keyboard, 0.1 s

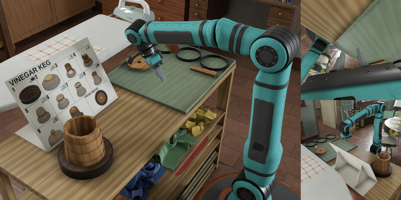R 46 814 1255, 42 91 -5, -35 21 91, 35. Camera 938, 0 60 80, 100 0 0

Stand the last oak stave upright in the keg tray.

> d14 f4 w22 i1 e5 l2
